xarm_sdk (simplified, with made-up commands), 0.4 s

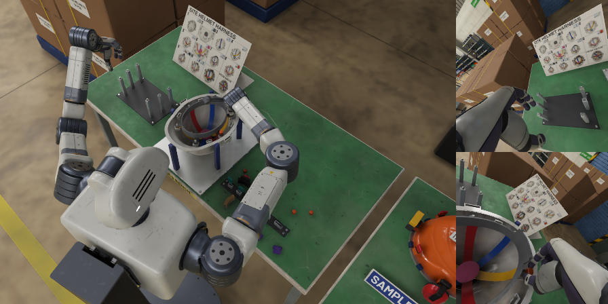R 696 81 962, 4 2 -100, 88 47 4, 3, tips 16 35 124, 16 60 125, 7 44 65, -10 42 58, -21 41 52. L 599 550 1094, 0 0 -100, -96 -26 0, 55, tips 15 -12 125, 24 -82 126, 6 -82 125, -10 -40 66, -22 -39 59. Base. Camera -177 -377 2113, 50 27 -83, 47 -88 0
right.set_servo_cartesian([696.2, 80.9, 961.9, 177.6, 0.2, 118.1])
right.set_gripper_position(23)
right.move_thumb(15.7, 34.6, 124.5)
right.move_index(15.7, 60.2, 125.2)
right.move_middle(6.9, 44.2, 64.7)
right.move_ring(-9.8, 42.3, 57.5)
right.move_little(-21.5, 40.7, 52.4)
left.set_servo_cartesian([599.4, 550.4, 1094.2, -179.8, 0.1, -74.8])
left.set_gripper_position(488)
left.move_thumb(14.7, -11.5, 124.6)
left.move_index(24.1, -81.6, 125.6)
left.move_middle(5.8, -81.7, 125.2)
left.move_ring(-9.7, -40.1, 66.1)
left.move_little(-21.7, -39.1, 59.2)
base.move(0.0, 0.0, 0.0)

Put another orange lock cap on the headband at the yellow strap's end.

right.set_servo_cartesian([695.7, 80.9, 952.0, 177.1, 0.2, 118.1])
right.set_gripper_position(0)
right.move_thumb(16.1, 40.5, 123.0)
right.move_index(16.0, 55.0, 124.2)
right.move_middle(6.8, 44.2, 64.9)
right.move_ring(-9.9, 42.3, 57.4)
right.move_little(-21.1, 40.7, 52.5)
left.set_servo_cartesian([599.5, 550.6, 1094.2, -179.8, 0.1, -74.8])
left.set_gripper_position(490)
left.move_thumb(14.8, -11.1, 124.6)
left.move_index(24.1, -81.5, 125.7)
left.move_middle(5.8, -81.5, 125.2)
left.move_ring(-9.8, -40.2, 65.6)
left.move_little(-21.5, -39.1, 59.3)
base.move(0.0, -0.1, 0.0)
